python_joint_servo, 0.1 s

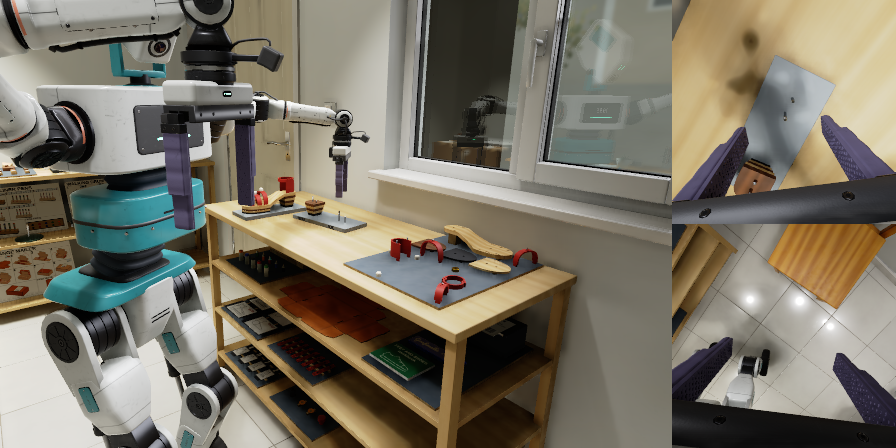R joints 128 48 -110 93 -65 98 -138, 459 -276 319, 0 0 -100, 0 -100 0, 128. L joints 60 102 -71 70 -81 83 -20, 254 723 131, 0 0 -100, 21 -98 0, 93. Torso joints 371. Base. Camera 837 -778 472, -36 89 -28, 93 38 1
right.servo_j([2.235, 0.845, -1.916, 1.621, -1.136, 1.718, -2.409])
right.gripper.move(0.128)
left.servo_j([1.054, 1.786, -1.238, 1.223, -1.416, 1.447, -0.343])
left.gripper.move(0.093)
torso.move(0.371)
base.move(0.000, 0.000, 0.000)

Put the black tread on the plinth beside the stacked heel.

right.servo_j([2.235, 0.846, -1.916, 1.622, -1.136, 1.718, -2.409])
left.servo_j([1.051, 1.713, -1.185, 1.211, -1.464, 1.476, -0.508])
